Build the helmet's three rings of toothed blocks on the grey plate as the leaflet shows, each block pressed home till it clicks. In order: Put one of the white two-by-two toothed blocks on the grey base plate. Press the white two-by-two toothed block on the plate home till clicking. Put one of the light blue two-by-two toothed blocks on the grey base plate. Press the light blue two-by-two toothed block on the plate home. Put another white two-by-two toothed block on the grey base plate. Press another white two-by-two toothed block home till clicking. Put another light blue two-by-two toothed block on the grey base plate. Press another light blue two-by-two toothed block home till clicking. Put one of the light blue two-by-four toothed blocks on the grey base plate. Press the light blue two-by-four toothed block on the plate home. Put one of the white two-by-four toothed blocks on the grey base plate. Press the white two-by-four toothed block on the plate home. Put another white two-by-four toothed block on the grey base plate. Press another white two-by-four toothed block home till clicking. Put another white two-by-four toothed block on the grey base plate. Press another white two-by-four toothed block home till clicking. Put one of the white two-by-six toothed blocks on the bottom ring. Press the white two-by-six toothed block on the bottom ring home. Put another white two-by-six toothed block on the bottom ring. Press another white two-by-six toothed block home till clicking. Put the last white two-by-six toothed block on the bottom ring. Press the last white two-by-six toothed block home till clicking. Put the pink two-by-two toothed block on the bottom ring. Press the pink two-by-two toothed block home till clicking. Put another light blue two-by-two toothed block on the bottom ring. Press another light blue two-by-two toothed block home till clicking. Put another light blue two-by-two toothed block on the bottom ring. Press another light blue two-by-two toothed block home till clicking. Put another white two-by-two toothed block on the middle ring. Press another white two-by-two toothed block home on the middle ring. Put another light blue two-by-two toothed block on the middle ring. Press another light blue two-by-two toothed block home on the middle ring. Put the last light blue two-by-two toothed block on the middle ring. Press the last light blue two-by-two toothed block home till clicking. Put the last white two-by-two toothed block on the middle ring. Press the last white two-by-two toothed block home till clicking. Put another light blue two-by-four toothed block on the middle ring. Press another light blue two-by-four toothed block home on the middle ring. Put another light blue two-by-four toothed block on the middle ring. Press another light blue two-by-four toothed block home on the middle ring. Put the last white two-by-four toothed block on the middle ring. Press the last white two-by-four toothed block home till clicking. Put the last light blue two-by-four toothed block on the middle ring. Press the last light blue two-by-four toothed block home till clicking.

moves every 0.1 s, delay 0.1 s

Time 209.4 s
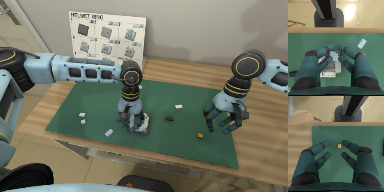C553 R562607296492593463402500519027t519478631i519521631m481522631r481478631e617552259 L486623305493593463402501520012t519515631i519487631m481483631r481515631e416556310 E510553

Lm500496500
hold
hold
L500498499
L500496499
